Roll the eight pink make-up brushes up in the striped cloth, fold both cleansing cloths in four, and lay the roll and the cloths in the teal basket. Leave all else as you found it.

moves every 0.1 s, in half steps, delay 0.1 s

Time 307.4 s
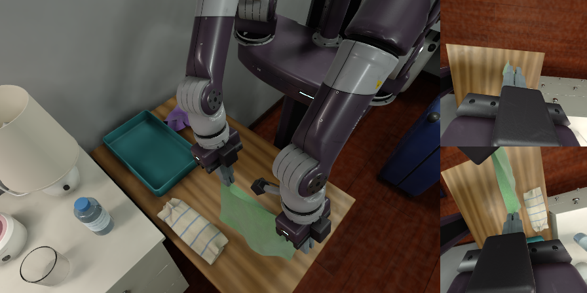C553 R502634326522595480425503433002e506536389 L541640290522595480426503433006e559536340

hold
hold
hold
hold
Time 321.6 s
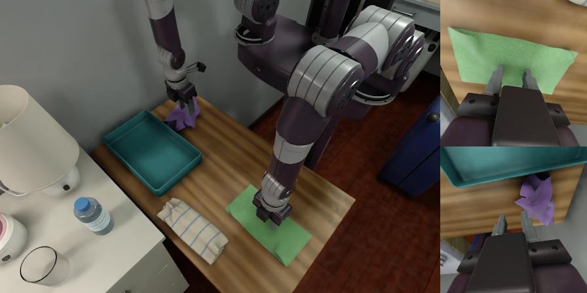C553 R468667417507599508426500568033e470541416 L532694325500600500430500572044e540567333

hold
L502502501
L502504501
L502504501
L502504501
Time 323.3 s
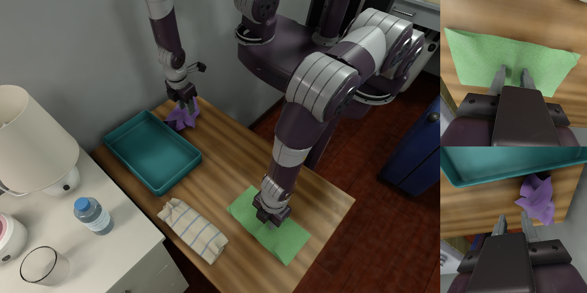C553 R468667417507599508426500568033e470541416 L532697325500600500430500572034e540570332

hold
hold
hold
L502504501500500500496
hold
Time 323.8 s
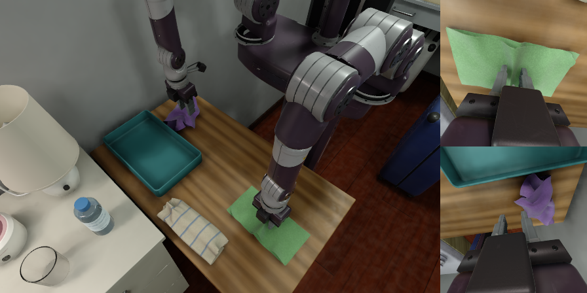C553 R468667417507599508426500568033e470541416 L532697325500600500430500572025e540570332

hold
hold
L502504501500500500495
hold
hold
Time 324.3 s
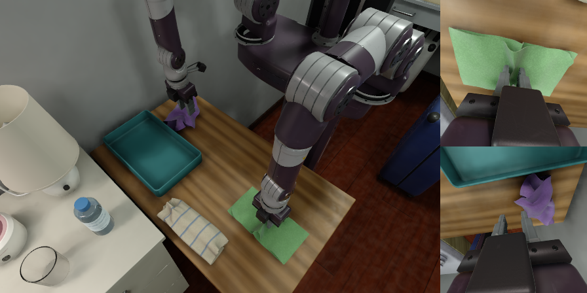C553 R468667417507599508426500568033e470541416 L532697325500600500430500572020e540570332

hold
L504504500500500500495
hold
L502504501
hold
L502504501500500500496
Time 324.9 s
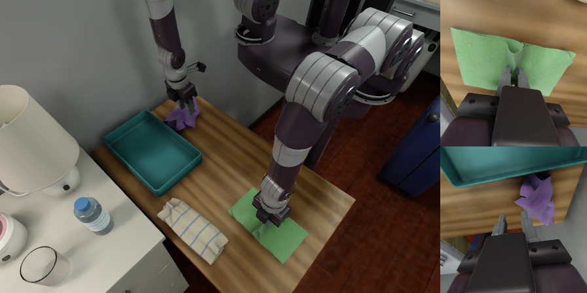C553 R468667417507599508426500568033e470541416 L532697325500600500430500572016e540570332

hold
hold
hold
L504504502500500500495
hold
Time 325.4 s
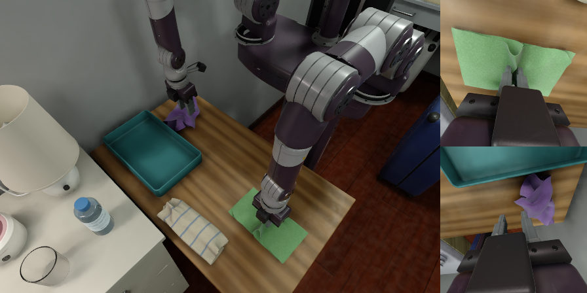C553 R468667417507599508426500568033e470541416 L532697325500600500430500572006e540570332

L504504502500500500497
hold
hold
hold
L502504501500500500497
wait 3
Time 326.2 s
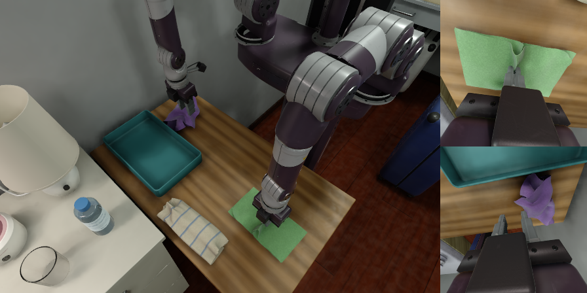C553 R468667417507599508426500568033e470541416 L532697325500600499430500572003e540570332

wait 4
L502496501
L503492504503500499500
L501482503504502497500
L502474501504502496500
L504468500504500496500
